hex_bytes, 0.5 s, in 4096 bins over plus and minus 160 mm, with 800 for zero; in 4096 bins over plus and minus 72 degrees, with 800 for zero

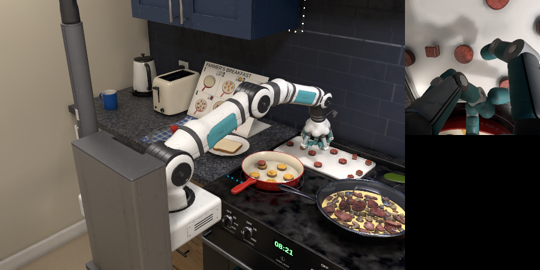R 460 812 1518, 10 96 26, -33 27 -90, 39, tips 0 28 100, 29 -9 146, 16 22 108, -16 22 108, -29 -9 147. Base. Camera 872, -1 44 90, 100 2 0

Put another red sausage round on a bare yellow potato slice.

7AE7DE8A08037FC802C05800800800800800800800800800800800800800800800800800800
